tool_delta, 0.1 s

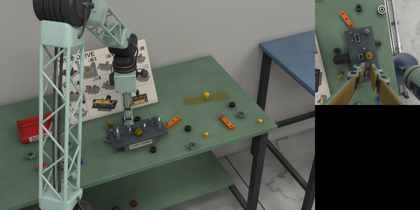R -157 1147 1401, -1 100 -1, 5 -1 -100, 19. Base. Camera 1298, -2 61 79, 100 4 0

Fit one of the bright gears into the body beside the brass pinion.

R500500509501502500481 B500500500
